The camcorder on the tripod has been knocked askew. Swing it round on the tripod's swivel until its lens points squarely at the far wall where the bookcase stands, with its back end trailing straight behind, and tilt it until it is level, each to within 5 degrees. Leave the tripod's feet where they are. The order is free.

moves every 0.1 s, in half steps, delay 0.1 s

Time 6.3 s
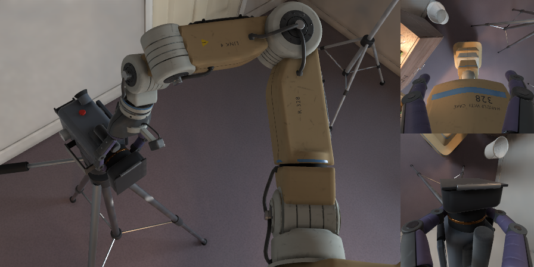C558 R477677341476594477429466438058t500462646i500536646e549603364 L488621232500600500505500600126t500575646i500426647e512576182

R503494501t500497500i500503500
R504492500t500495500i500506500
R506488499t500482500i500519500
R509478500t500480500i500523499
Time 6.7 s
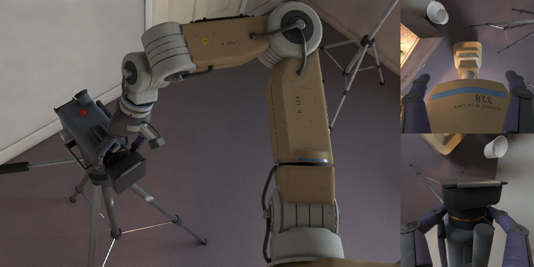C558 R477676342475594477429466438067t500457646i500541647e550603364 L488621232500600500505500600126t500575646i500426647e512576182

R511464504t500485500i500517499
R516444510i500508500
R522428514i500502500
R527412518e521452474
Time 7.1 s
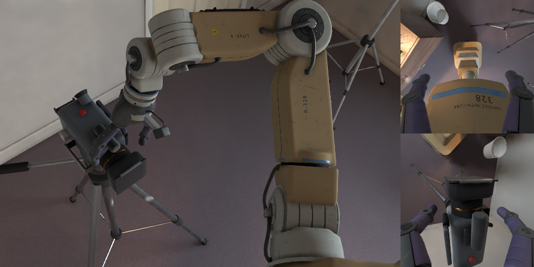C558 R480667344475594477429466438105t500439646i500561646e552601363 L488621232500600500505500600126t500575646i500426647e512576182

R526406521e519438462
R524414517e514440460
R519436511e508448462
R510462506e503466474
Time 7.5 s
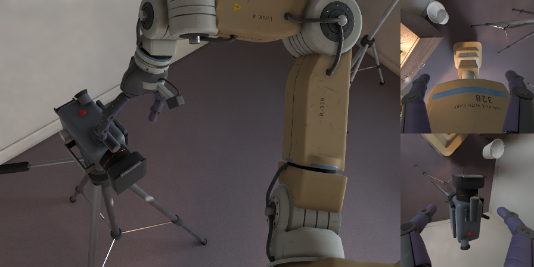C558 R484650348475594477429466439105t500439646i500561646e557590357 L488621232500600500505500600126t500575646i500426647e512576182

hold
hold
hold
hold
